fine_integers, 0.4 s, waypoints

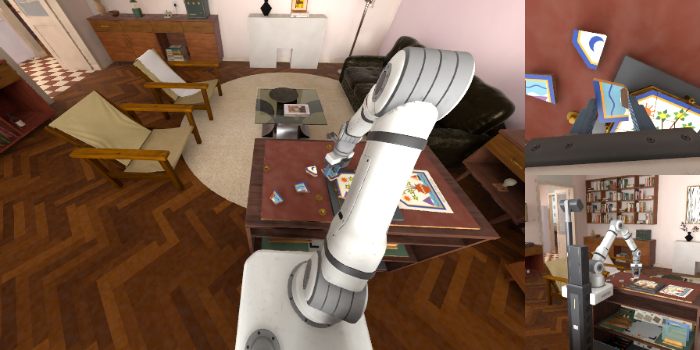R 530 -138 906, 1 1 -100, 48 -88 -1, 47. Base. Head 3 52. Camera -1 154 1530, 62 3 -78, 5 -100 0
52988,-13767,90578,-30368,-7748,-135,4673,0,0,0,519,9000

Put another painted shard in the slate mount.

47497,-22450,90617,-28079,-14059,17,4340,-11,0,0,518,8994
